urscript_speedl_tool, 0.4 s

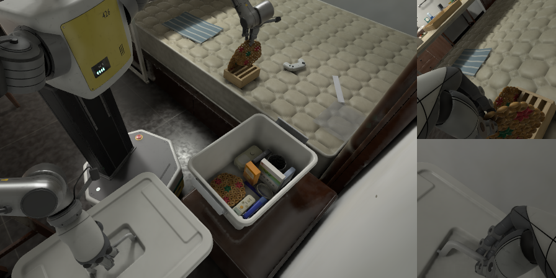R -237 643 147, 0 100 0, 63 0 -78, 3, tips 17 39 134, 26 57 135, 7 59 134, -11 47 60. L 223 703 1176, 0 100 0, 28 0 -96, 3, tips 17 -41 134, 26 -60 136, 7 -61 135, -11 -47 60. Base. Camera 993, 1 79 61, 100 -1 0

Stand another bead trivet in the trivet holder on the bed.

speedl(in_tool([0.001, -0.001, -0.001, 0.00, 0.00, 0.00]), a=5) # right
rq_move(255) # right
set_thumb([0.000, 0.000, 0.000]) # right
set_index([0.000, 0.000, 0.000]) # right
set_middle([0.000, 0.000, 0.000]) # right
set_ring([0.000, 0.000, 0.000]) # right
speedl(in_tool([-0.004, -0.105, 0.026, -0.02, 0.01, -0.24]), a=5) # left
rq_move(254) # left
set_thumb([0.000, 0.000, 0.000]) # left
set_index([0.000, 0.000, 0.000]) # left
set_middle([0.000, 0.000, 0.000]) # left
set_ring([0.000, 0.000, 0.000]) # left
set_base([0.000, 0.000, 0.000])
